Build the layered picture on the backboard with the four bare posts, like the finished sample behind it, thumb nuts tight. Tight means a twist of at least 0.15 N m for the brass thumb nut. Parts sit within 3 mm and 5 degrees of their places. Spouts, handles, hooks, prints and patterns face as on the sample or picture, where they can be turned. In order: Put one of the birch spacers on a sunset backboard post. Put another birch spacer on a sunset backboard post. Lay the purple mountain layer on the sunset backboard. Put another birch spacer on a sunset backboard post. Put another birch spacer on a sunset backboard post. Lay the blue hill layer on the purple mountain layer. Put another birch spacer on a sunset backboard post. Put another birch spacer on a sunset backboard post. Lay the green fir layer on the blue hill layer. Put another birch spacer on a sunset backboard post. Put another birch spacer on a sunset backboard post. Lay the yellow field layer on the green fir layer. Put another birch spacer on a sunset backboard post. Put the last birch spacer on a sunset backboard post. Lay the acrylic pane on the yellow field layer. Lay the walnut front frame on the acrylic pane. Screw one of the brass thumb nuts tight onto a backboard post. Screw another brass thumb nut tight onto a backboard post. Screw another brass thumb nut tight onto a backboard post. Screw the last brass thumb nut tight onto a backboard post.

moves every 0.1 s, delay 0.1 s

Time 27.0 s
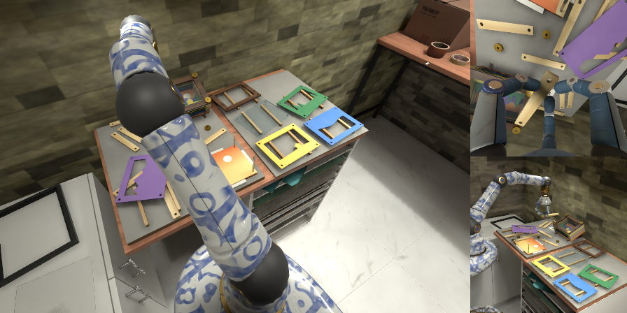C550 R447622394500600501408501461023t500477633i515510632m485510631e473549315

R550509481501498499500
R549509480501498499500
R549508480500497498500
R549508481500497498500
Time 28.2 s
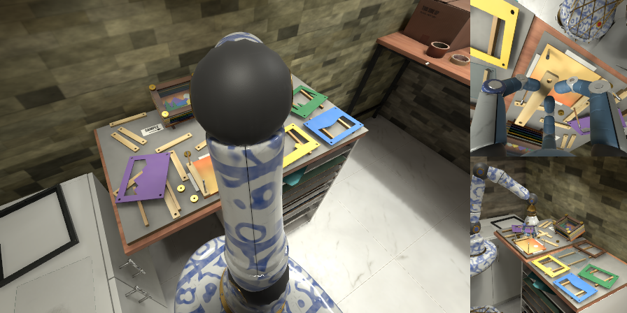C550 R509635369503600503413504451023t500477633i515510632m485510631e503533296

R506504498
R502502499
hold
hold
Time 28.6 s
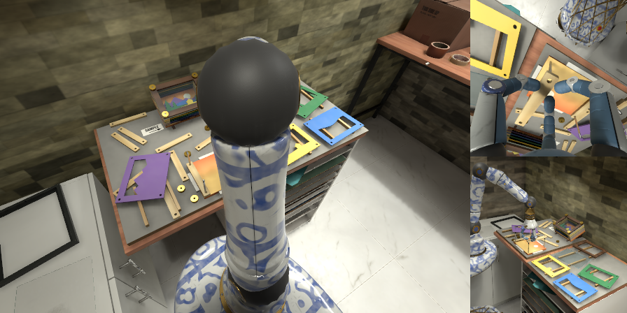C550 R512637368503600503413504451023t500477633i515510632m485510631e503533296

hold
hold
R500501500
R500503500501499500500
R500505500
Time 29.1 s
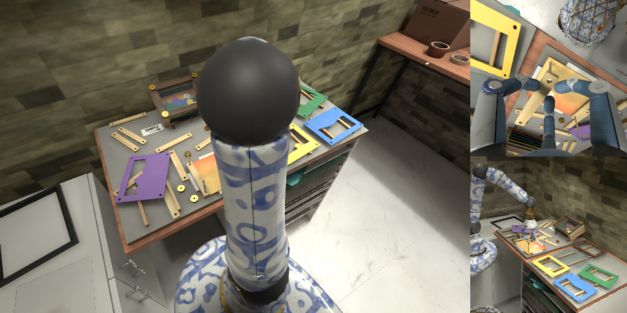C550 R512638368503600503413504450023t500477633i515510632m485510631e503533296

R500509500e492502505
R500514501
R499519500
R500524500
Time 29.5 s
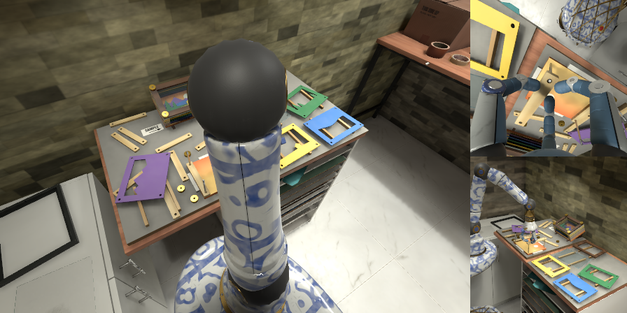C550 R512643368503600504414505450023t500477633i515510632m485510631e500534300

R500526500
R500526500
R500521500
R501516500
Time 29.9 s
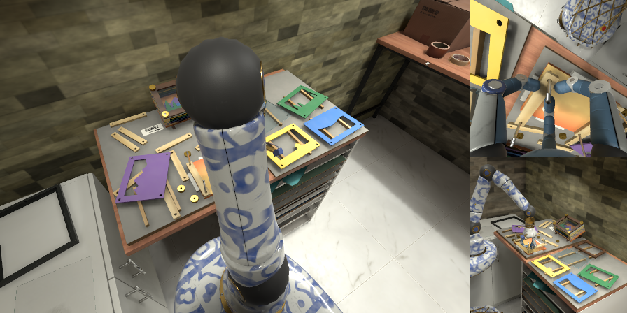C550 R512654368503600504414505450023t500477633i515510632m485510631e496537308

R500509499
R500504500
hold
hold
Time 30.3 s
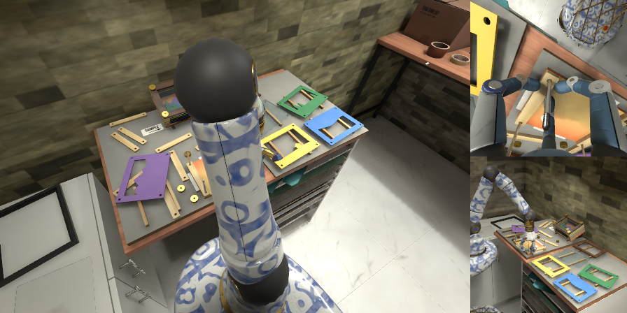C550 R512658368503600504414505450023t500477633i515510632m485510631e495538309

hold
R500499500t500502499i501499499m499499500
R500498500t500498499i506502500m494502501
R500498500t500495499i509504500m491503501
R500496500t500495500i509504501m491504501
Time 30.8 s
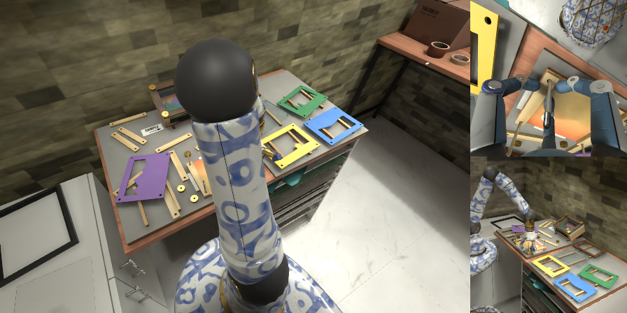C550 R512657368503600504414505450030t500475632i519512632m481511632e495538309

R500491500i505502501m495503501
R500479499m498501500
R500468499
R500460499
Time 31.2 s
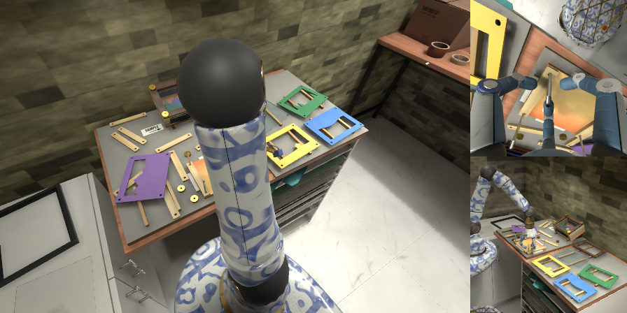C550 R512648368503600504414505450039t500472633i524514633m476514633e499535303

R500458501
R501467500
R500479500
R500490501
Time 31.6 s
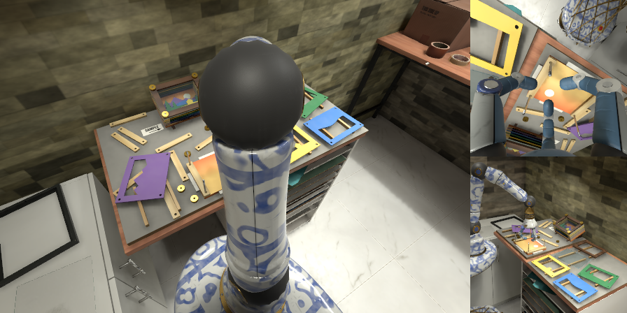C550 R512634368503600504414505450039t500472633i524514633m476514632e505532294

R500497500
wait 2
Ri501501500
Rt500489505i509506506m491506506
Rt500463510i533519512m467519512
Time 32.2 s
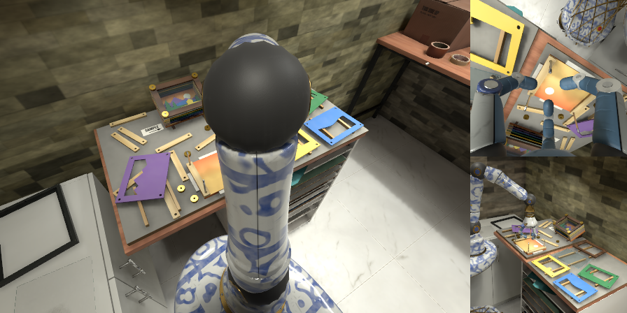C550 R512633368503600504414505450040t500472633i524514633m476514633e505532294

Rt500439503i557533504m443533504
Rt500436491i560534491m440535491
Rt500456486i540523485m460523486
Rt500477488i521512486m479512487
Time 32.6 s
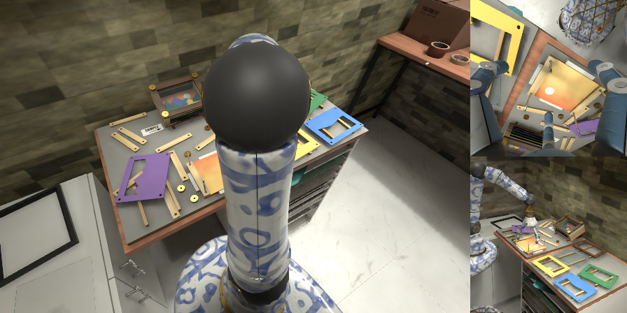C550 R512633368503600504414505450142t500406636i583548638m417548638e505532294

Rt500491494i508505493
hold
R499500500500501500500t500504504i496498503m502498502
R492500500500506500500t500506505m504497503
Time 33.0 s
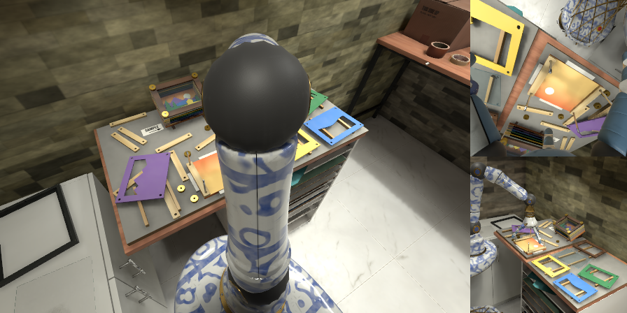C550 R512633368503600504413505450142t500392627i595555629m405555629e505532294

R482500499500512500500i495497504
R467499497499521501500t500505504i495497503m504498502
R455499496499529501500t500504503m504498502
R449500496499533500500t500503503i496498503m505498503
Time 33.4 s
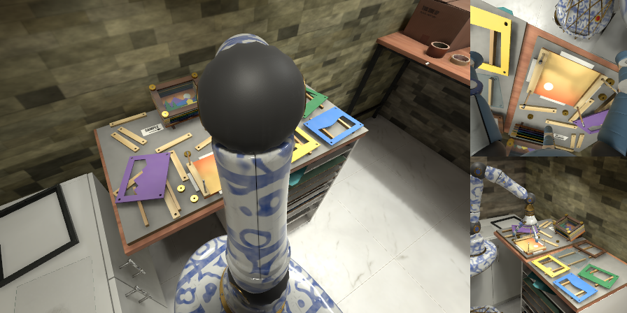C550 R502633367504600503404504473142t500399633i589551634m410551633e502532294

R446501495499535500500t500502501i497498502m504498503e478503502
R446502494499536501500t500500501i499499501m502499501e474505502
R446503493500537501500t500502502i496498503m504498503
R446504493500536500500t500499500i500500499m500500499
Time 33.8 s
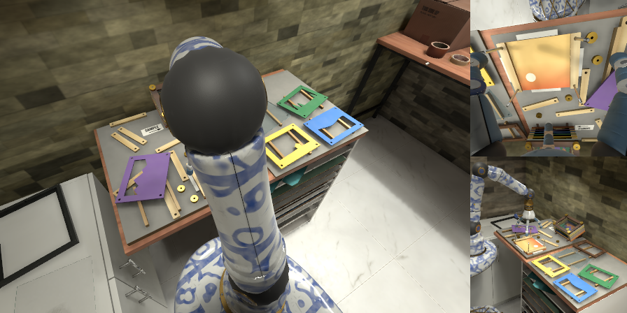C550 R478634365505600500404505526142t500401635i586549636m415549636e491534294

R446506493499535500500i501500499m499500499
R448510492499535500500t500499499m498501499
R449514492500535499500
R450518492500534499500
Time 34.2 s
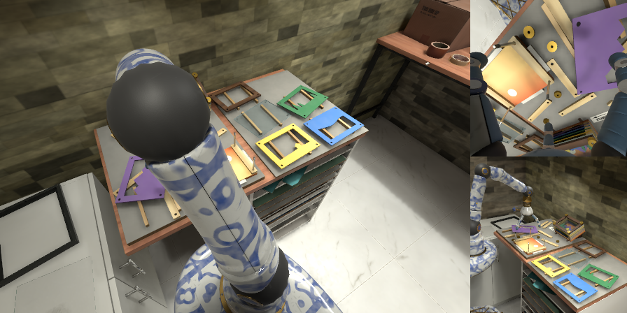C550 R454637361506600497431506572142t500401635i586549635m414550635e476540295

R450521492500533499500e459522499
R453523493500532499500e460525498
R458523494501529499500
R471519496501521499500
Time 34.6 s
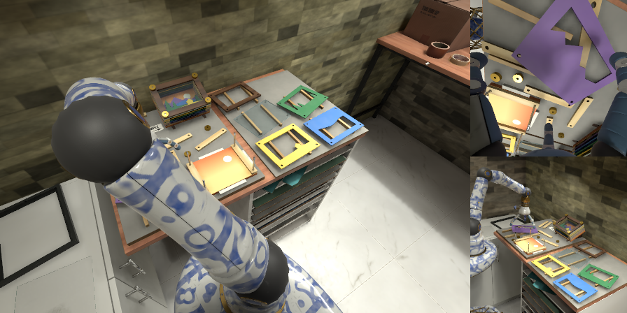C550 R433647358507600494475508596142t500401635i586549635m414550635e459551295

R483513497500513500500
R492507499500506501500
hold
hold
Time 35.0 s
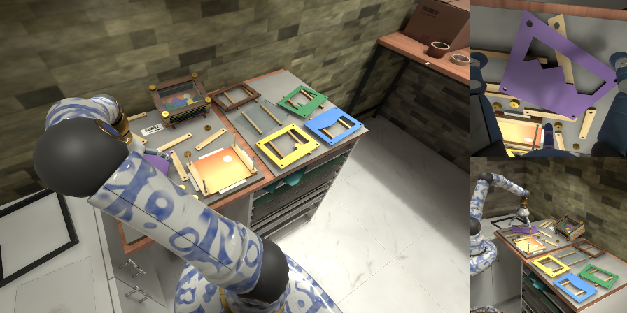C550 R426652356507600493492507599142t500401635i586549635m414550635e455554295

hold
hold
R501503501
R501507501
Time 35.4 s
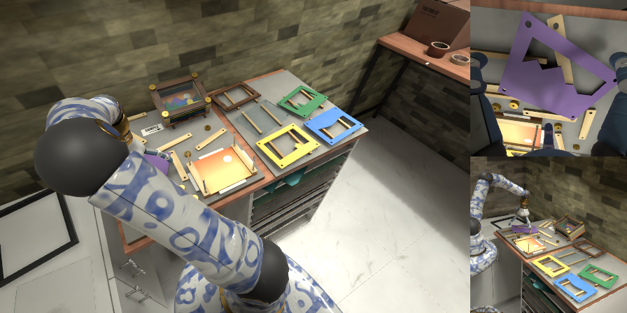C550 R426652357507600494491507599142t500401635i586549635m414550635e455554295

R500512500
R501513500
R501510501
R500506501
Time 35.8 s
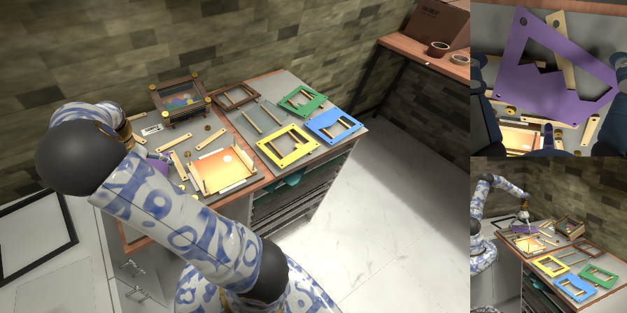C550 R427657357507600493491507599142t500401635i586549635m414550635e453556296

hold
hold
Rt500504503i498500502m504498503
Rt500509507i493497506m509495507
Rt500513508i490495508m511494508
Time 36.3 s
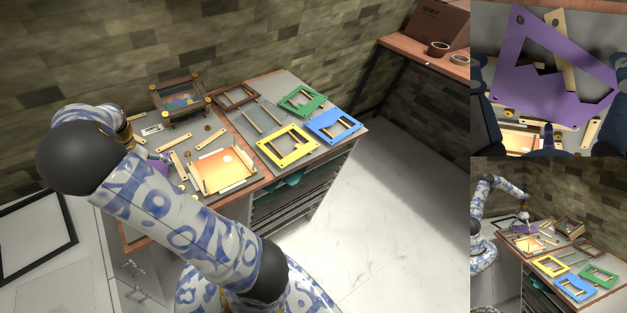C550 R426658357507600494491507599142t500403637i585549636m415549637e453556296

Rt500501501i497498503m502499502
Rt500503501i495497503m505497503
Rt500504501i491495504m510495504
hold
Rt500506503i490495505m511495505
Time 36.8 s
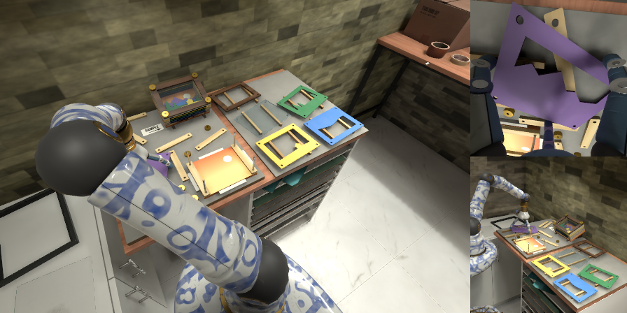C550 R426658357507600494491507599142t500411642i581545640m421545641e453556296

hold
R500499500i489496505
R500496500
R500491500t500504502
R501486500
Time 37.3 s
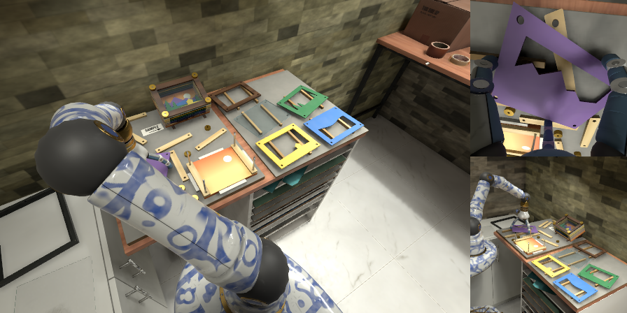C550 R426656357507600493491507599142t500412643i580545640m421545641e454555296

R501487500
R500490500
R500494500
hold
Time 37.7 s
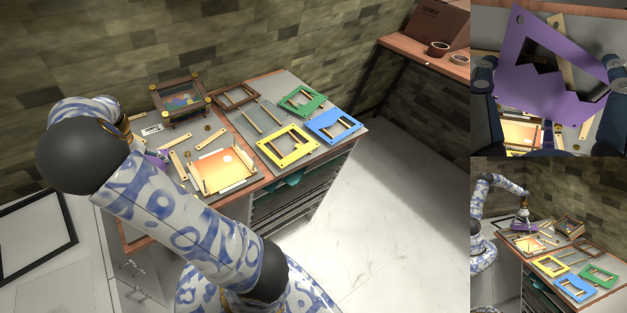C550 R426651357507600494491507599142t500411643i580545640m421544641e455553295

hold
hold
R504493501500502500500
R509484502500505500500
R517473502501509500500
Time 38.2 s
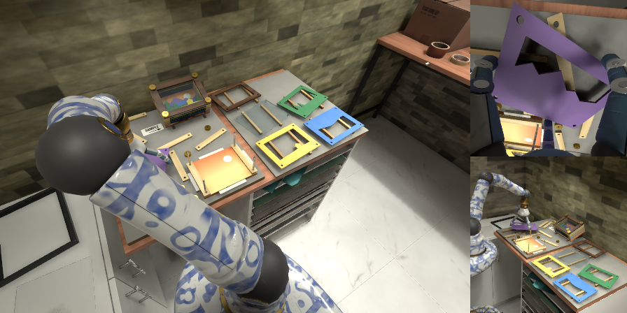C550 R428649357507600493494507600142t500411643i580545640m421544641e457552295

R525465503502513500500e518483489
R533466505502518500500
R540473507502522499500
R546484508502526499500
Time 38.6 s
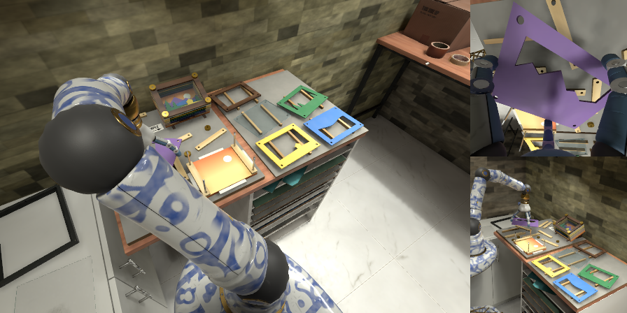C550 R440636359505600495517504598142t500411643i580545640m421544641e467544291

R551493508503528500500
R553498508503529500500
R554499508502529500500e513493499
R553501509502529500500
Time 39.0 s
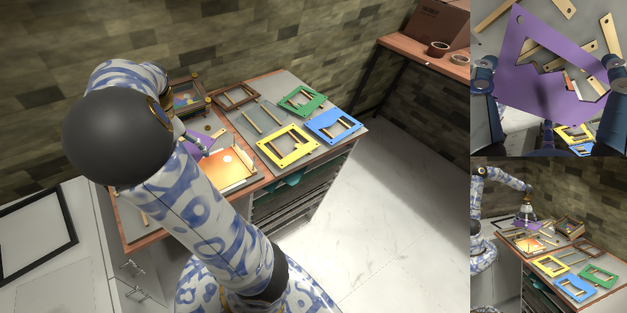C550 R462633362502600497557501582142t500411643i580545640m421544641e475539290

R551503509502528500500
R542507507502523500500t500503501i488496505m511496505
R531509505502517500500
R518508503501510500500
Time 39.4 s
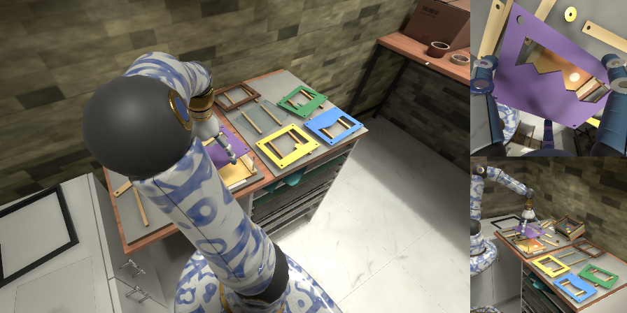C550 R482635366500600500584500555142t500411642i580545641m421545641e478538292

R507505501500504500500
R501502500500501499500t500505502i493496504m509495504
Rt500500501i502500501m498501500
Ri502501501m497501500
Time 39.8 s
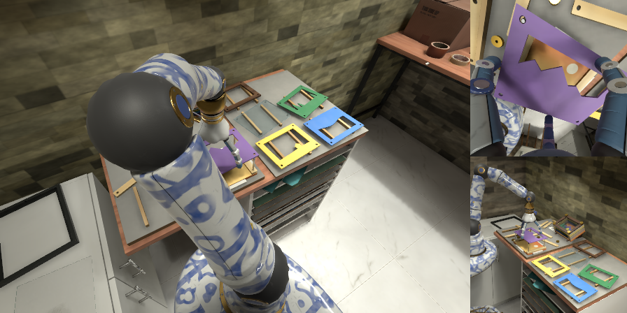C550 R486637366500600500587499549142t500415644i573542644m428542645e477539293

Ri502501500m497502499
Ri501501500m499500500
hold
hold
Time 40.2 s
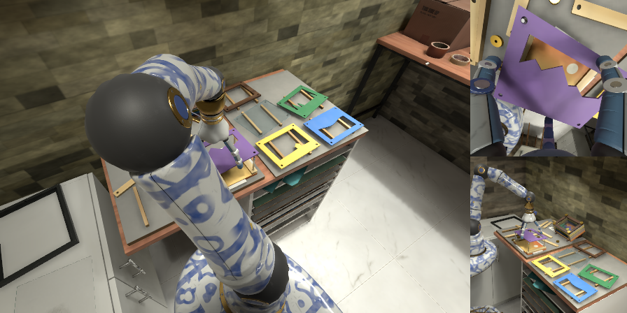C550 R486637366501600500587499549142t500414644i575543644m425543644e477539293

Rt500496498i503502498m497502498
Rt500491494i508504494m492505494
Rt500489492i509505492m491506492
hold
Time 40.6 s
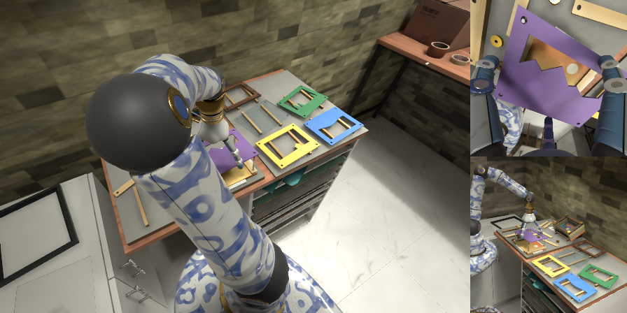C550 R486637366501600500587499549142t500408641i579546641m421546641e477539293

hold
hold
hold
hold
R500498500
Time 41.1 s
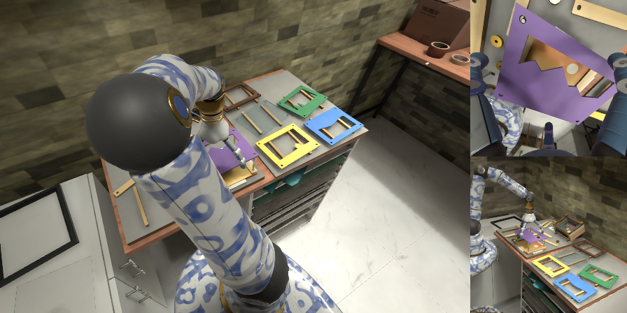C550 R486637366501600500587499549142t500402636i585549636m416549636e477539293

R501494500
R501489500
R500485499
R500485500
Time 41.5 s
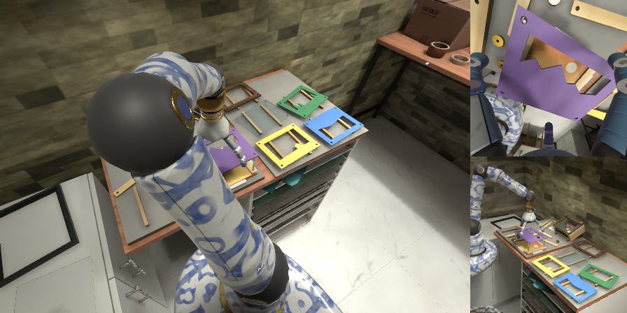C550 R486633366500600500587499549142t500402636i585549636m416549636e479537291

R500488500
R500493500
R500497500
hold
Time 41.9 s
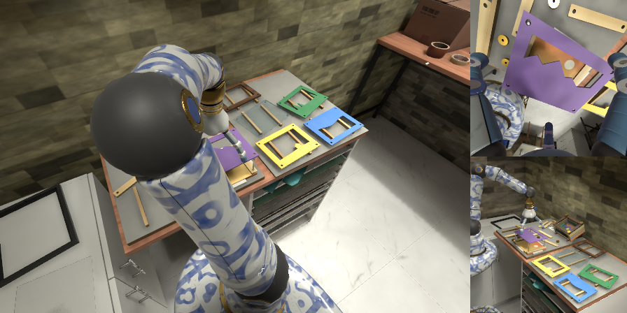C550 R486629366500600500587499549142t500402636i585549636m416549636e481537290

R500500500
hold
Rt500501501i499500501m500499501
Rt500505504i496498504m504498504
Rt500510507i491495507m509495507
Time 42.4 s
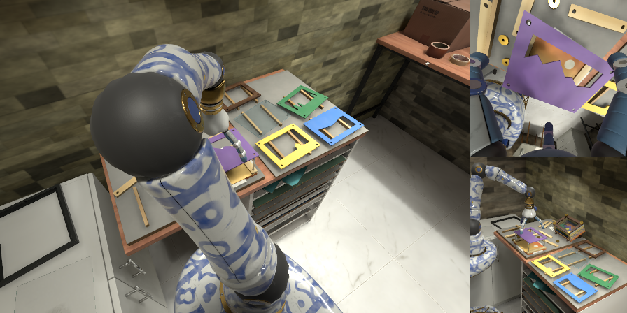C550 R486629366501600500587499549142t500403637i584548637m416549637e481537290

Rt500514509i488493509m512493509
Rt500512507i489494507m511494507
Rt500507504m507496505
Ri497498502
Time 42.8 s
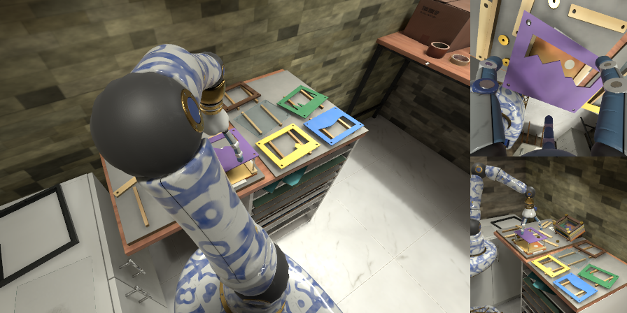C550 R486629366501600500587499549142t500417646i572542646m428542646e481537290

hold
hold
R500499499500495500500t500506500i494497500m505497500
R499497499500488500500t500511500i489494500m510494500
R499496498500479500500t500511500m509494500
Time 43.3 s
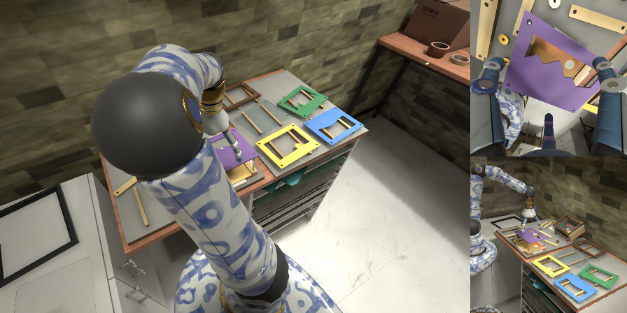C550 R486629366501600500584499554141t500421647i568539647m432540647e482536290

R498497497500471500500t500501501i497498501m503498501
R498498496500466500500t500496500i499499500m500500499
R498499496500464500500t500500499m501499500
R498501496500464500500t500503499m502499499
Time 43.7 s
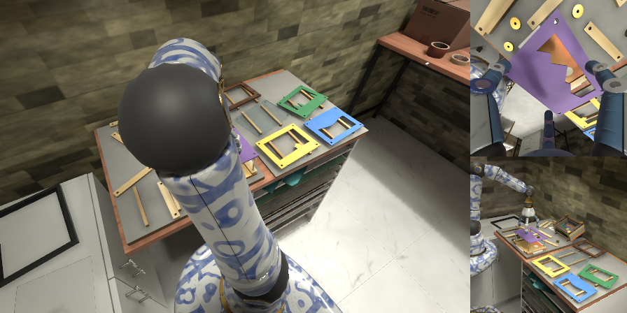C550 R485627365500600500551499586129t500425647i561535647m438536647e491533289

R497502496500464500500t500504500m499500500
R497502496500464500500t500504501i494497501m506497501
R498503496500463500500t500502500i500500499m501500500
R498504496500464500500t500503501i496498501m505498501
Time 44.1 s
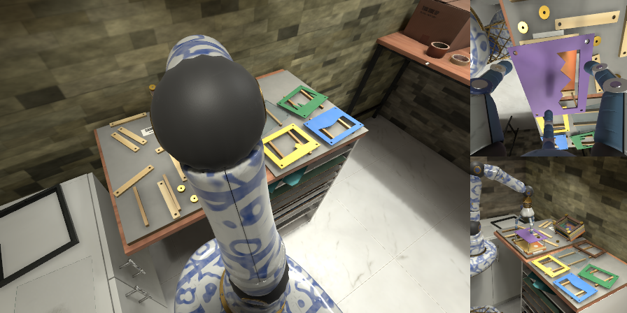C550 R484628363500600500498500600121t500430647i558534647m441534647e496532289

R497505496500464500500t500500499i503502499m498501499
R497507496500466500500i502501500
R498508496500468500500
R499507497500475500500t500499500
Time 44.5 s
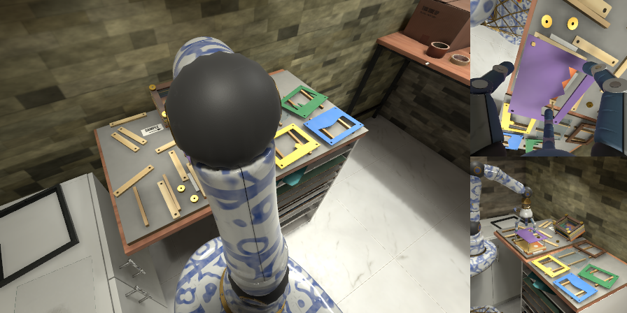C550 R482631361500600500446500584121t500431646i560534647m441534647e498532290

R499505499500485500500
R499502499500493500500
hold
hold
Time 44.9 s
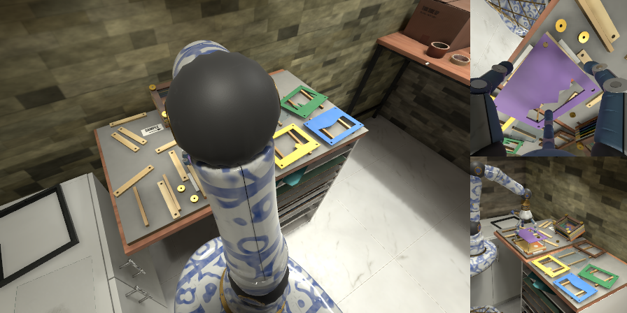C550 R482633360500600500430500572123t500430647i560535647m440535647e498532290

hold
R500503501
R500506501500500499500
R500509500e489502502
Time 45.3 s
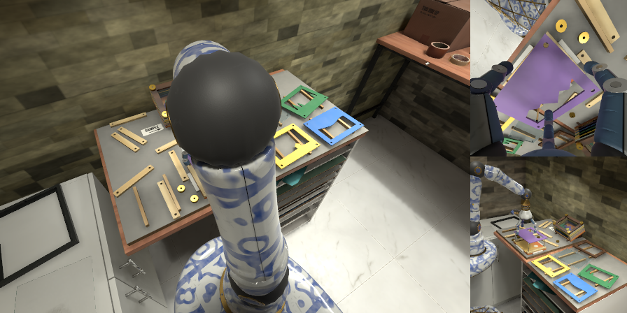C550 R482634360500600500430500572123t500430647i560535647m440535646e497532291

R500510500
R501508500
R500505500
hold
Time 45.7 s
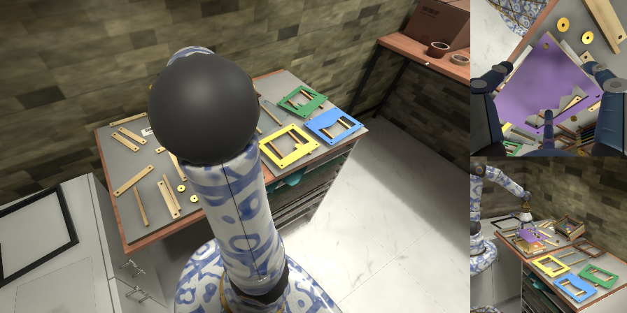C550 R482638360501600500430501572123t500430647i560535647m440535646e493533291

R500500500
Rt500504500i498499500m503498500
Rt500509500i493496500m508496500
Rt500512500i490494500m511494500
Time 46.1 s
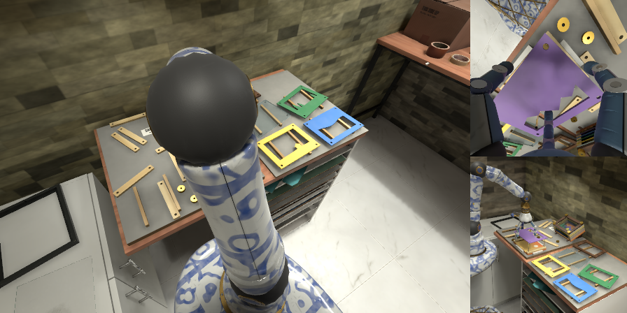C550 R482638360501600500430500572117t500434647i558534647m443533646e493533291

Ri490494500m510494500
Rt500498501i498499501m503498501
Rt500502501i492496501m509494501
Rt500508501i487493501m514491501
